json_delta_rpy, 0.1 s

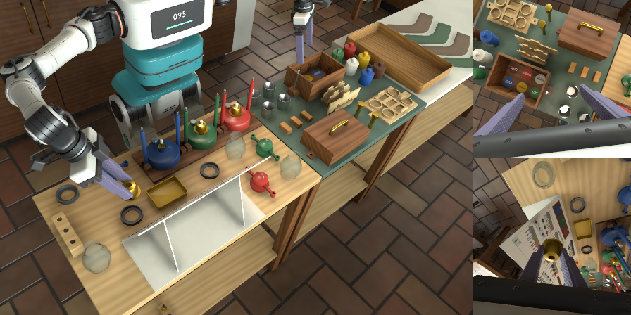R 554 -432 269, 23 42 -88, -88 47 -1, 38. L 345 443 229, 22 13 -97, 50 -87 0, 128. Base. Camera 1107 -633 1059, -45 47 -76, 63 77 10

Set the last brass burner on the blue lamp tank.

{"right": {"position": {"x": -15.6, "y": 16.7, "z": 0.4}, "rotation": {"roll": -0.1, "pitch": 0.2, "yaw": 9.5}, "grip": 0.26}}
